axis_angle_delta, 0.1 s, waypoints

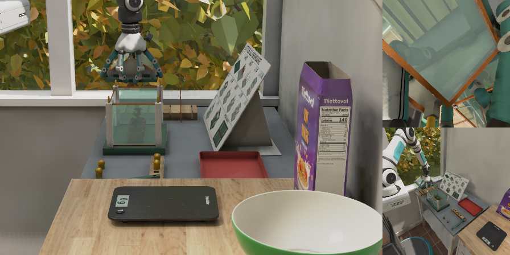R 454 323 163, -1 3 -100, 10 -99 -3, 47, tips 0 -37 146, 94 -30 142, 16 24 145, -16 24 146, -96 -31 142. Base. Camera 809 -1714 594, -7 96 -28, 100 8 1

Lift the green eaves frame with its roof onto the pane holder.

position: 0.2 -0.2 -9.1; rotation: 0.61 -0.78 0.15 0.2; gripper: 3.2; thumb: 0.0 3.3 -1.8; index: -0.5 0.2 0.3; middle: 0.5 -2.6 -1.0; ring: -0.5 -2.5 -0.9; little: 0.5 0.2 0.3
base: 0.0 0.0 0.0
